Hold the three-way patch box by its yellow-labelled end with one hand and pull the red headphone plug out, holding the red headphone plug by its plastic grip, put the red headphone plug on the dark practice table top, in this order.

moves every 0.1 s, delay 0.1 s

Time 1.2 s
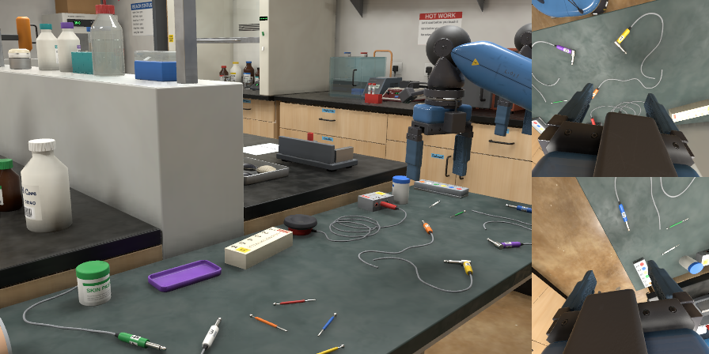C514 R656554583494600502412496453094e720511531 L580560492500600502407500464094e645524451

hold
B502501504
B507504516
B513509531
R497501500 L497502500 B518513545
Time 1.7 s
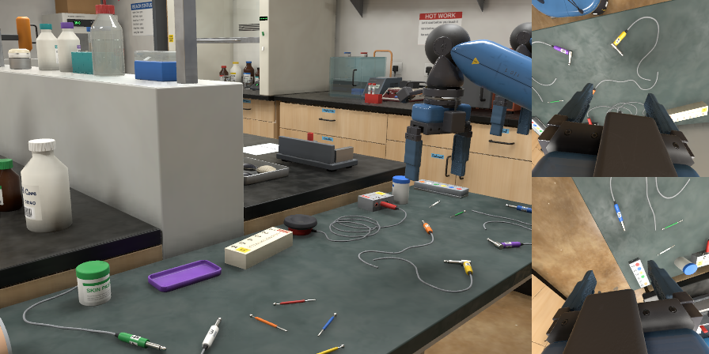C514 R651554582493600502414495450094e717511532 L577559488499600502408500461094e644524450

B523517556
B526519564
B527521568
B527520569
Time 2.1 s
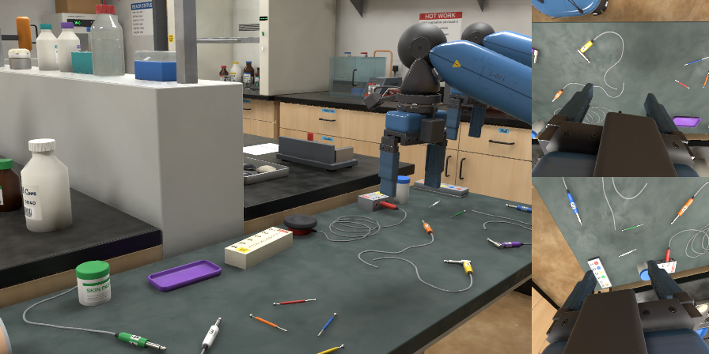C514 R614555569494600500424496435094e692511532 L558560463499600501416500445094e633524439

B525519565
B522517558
B519514547
B514509533
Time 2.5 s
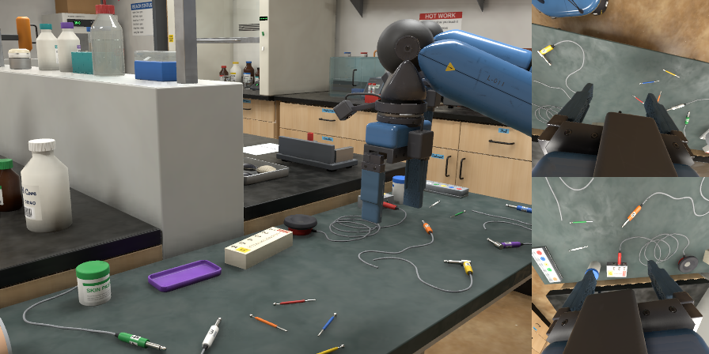C514 R584555550494600500436496423094e662511526 L546560436499600501427500432094e623524423

B507504518
hold
hold
hold
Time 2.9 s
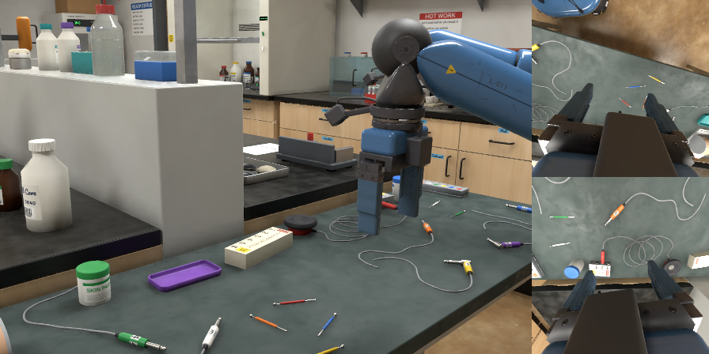C514 R573555542494600499441496419094e653511523 L543560426499600502432501427094e620524418

hold
hold
hold
R499500502499504500500 L502500509501507501500
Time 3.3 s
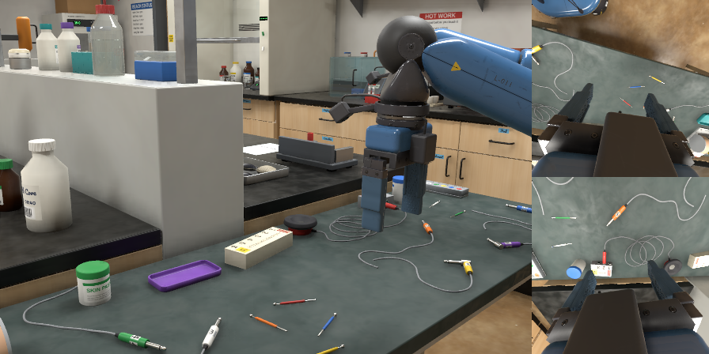C514 R573554542494600499441496419094e653511523 L544560426499600501432500427094e621524418

R501500506498509501500 L507499520502515503500
R503499509497513502500 L511499530503523504500
R503499510497516503500 L513499537504528505500
R501500510496517503500 L513500540504530506500
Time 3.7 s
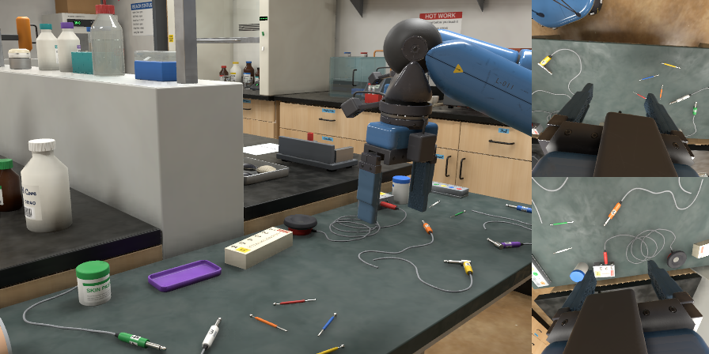C514 R573554545492600497430492429094e653511524 L547560436495600506415499448094e623526419

R500502510496517502500 L512500539504530507500
R499501510496517501500 L511501539504531508500
R500501510495517501500 L511501539503530508500
R501501510495517502500 L513500539502530509500
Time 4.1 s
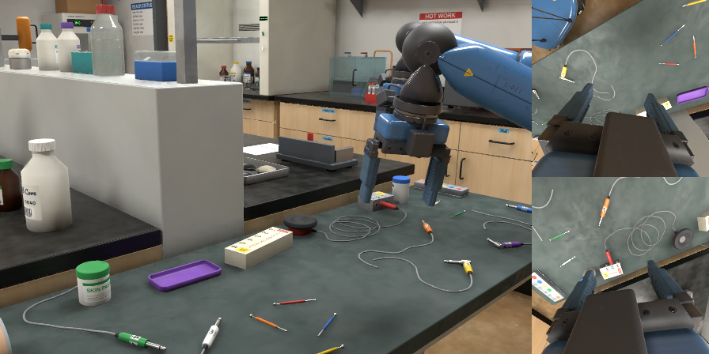C514 R573555549488599493414486451094e655511527 L552560454489598515401490492094e630528422

R501501510495517502500 L513500539502530510500
R501501510495517501500 L513501539501529510500
R501501510495516501500 L512501539501529510500
R500502510495516501500 L512501539501529511500
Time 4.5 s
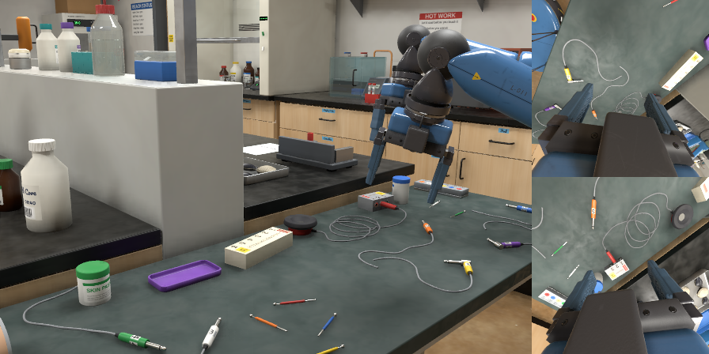C514 R574556554483598489405481476094e656511530 L558560471483596522410475536094e635529424

R500502510495517501500 L512502539500529512500
R500502510494517501500 L512502539499528513500
R501502510494516500500 L513501539499528513500
R501502511494516500500 L513501539499528514500
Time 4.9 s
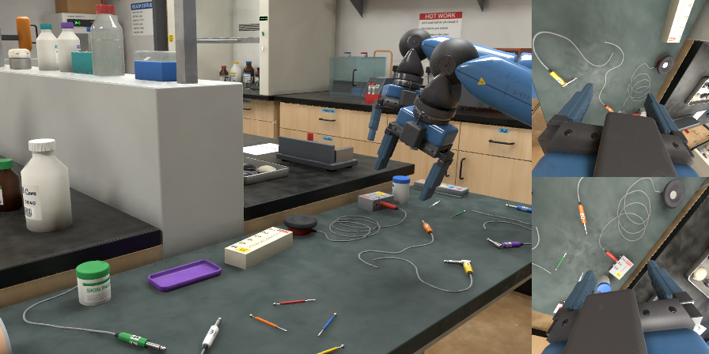C514 R574557558479597486402479500094e658512532 L562561486477593530436463567094e639530426

R501503511494517500480 L512501539498528514460
R501503510494517500500 L512502539498527515460
R500503510494516500500 L512502539498527516460
R500503510493516500500 L513502538497526516460
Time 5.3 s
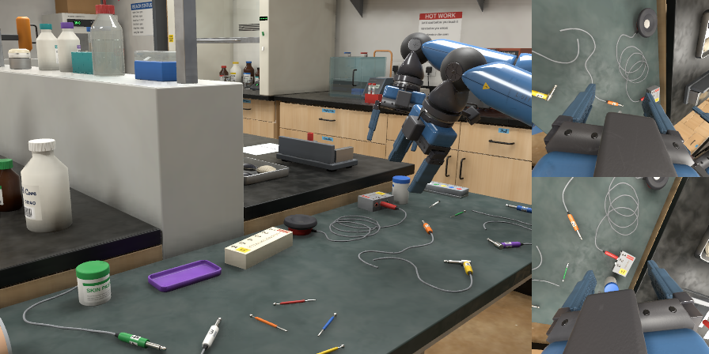C514 R574558562475595483406480527094e659511535 L568562504472588538478456587086e641530429

R501503510493516500500 L513502538496526517460
R501504510493516499500 L513502539496526517473
R501504510492516499500 L513502539496525518500
R501503511493516499500 L512503539495525519500
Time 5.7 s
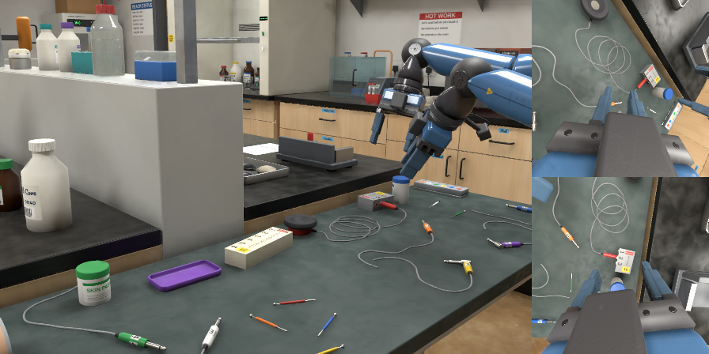C514 R574560567471593479417486554074e659511538 L574563523466582546531464588030e642529433

R500504510493516499500 L512503539495525519500
R500504510492516499500 L513503538495524519500
R501504510492515499500 L512502537495522519500
R501503508494512499500 L510502530495517516500
